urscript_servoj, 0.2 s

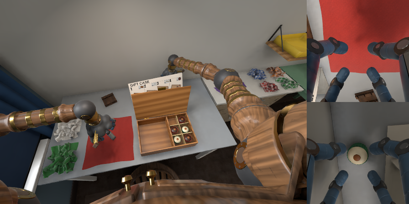R joints 34 68 -98 57 71 -65 -107, 856 -303 66, 14 0 -99, -69 72 -10, 65, tips 0 -42 179, 42 0 179, 0 42 179, -42 0 179. L joints 63 80 -116 141 63 -82 37, 408 213 198, 0 0 -100, -69 72 0, 57, tips 0 38 179, 38 0 179, 0 -39 179, -39 0 179. Torso joints 477. Base. Camera 108 -13 909, 55 -11 -83, -19 -98 0
servoj([0.6004, 1.1939, -1.7046, 0.9932, 1.2459, -1.1319, -1.8606]) # right
rq_move(170) # right
set_thumb([0.000, -0.042, 0.179]) # right
set_index([0.042, 0.000, 0.179]) # right
set_middle([0.000, 0.042, 0.179]) # right
set_ring([-0.042, 0.000, 0.179]) # right
servoj([1.0922, 1.3943, -2.0315, 2.4613, 1.0928, -1.4286, 0.6406]) # left
rq_move(180) # left
set_thumb([0.000, 0.038, 0.179]) # left
set_index([0.038, 0.000, 0.179]) # left
set_middle([0.000, -0.039, 0.179]) # left
set_ring([-0.039, 0.000, 0.179]) # left
set_torso([0.477])
set_base([0.000, 0.000, 0.0000])

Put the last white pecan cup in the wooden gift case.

servoj([0.5941, 1.1927, -1.7027, 0.9952, 1.2425, -1.1333, -1.8526]) # right
servoj([1.1252, 1.4108, -2.0321, 2.4586, 1.1020, -1.4168, 0.6051]) # left
rq_move(181) # left
set_index([0.039, 0.000, 0.179]) # left
set_middle([0.000, -0.038, 0.179]) # left
set_base([0.000, 0.000, -0.0002])
